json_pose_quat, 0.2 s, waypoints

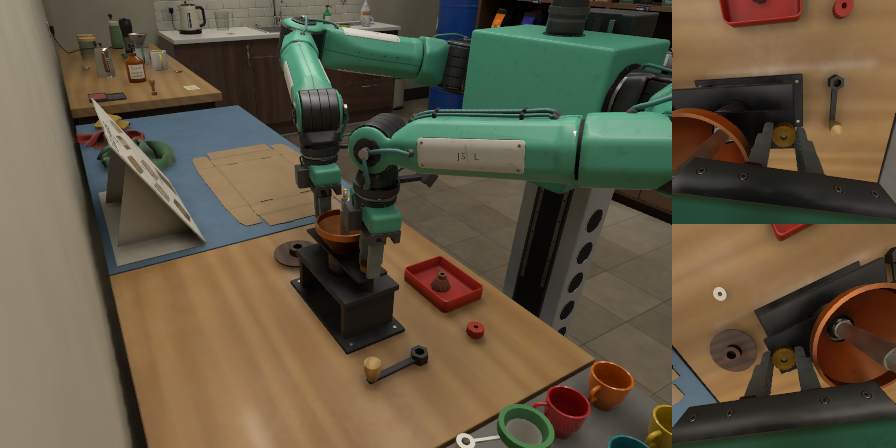R 597 -65 145, 0 6 -100, 32 94 6, 28. L 609 95 143, 0 -5 -100, 32 95 -5, 28. Base. Camera 1009 592 568, -49 -73 -48, -83 55 1
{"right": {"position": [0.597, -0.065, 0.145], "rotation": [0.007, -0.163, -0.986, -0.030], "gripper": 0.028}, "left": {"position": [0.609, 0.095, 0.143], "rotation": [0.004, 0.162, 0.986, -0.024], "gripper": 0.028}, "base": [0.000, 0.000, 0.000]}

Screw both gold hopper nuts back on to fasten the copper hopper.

{"right": {"position": [0.596, -0.065, 0.145], "rotation": [0.008, -0.178, -0.983, -0.035], "gripper": 0.038}, "left": {"position": [0.609, 0.094, 0.144], "rotation": [0.004, 0.178, 0.984, -0.028], "gripper": 0.038}, "base": [0.000, 0.001, 0.000]}
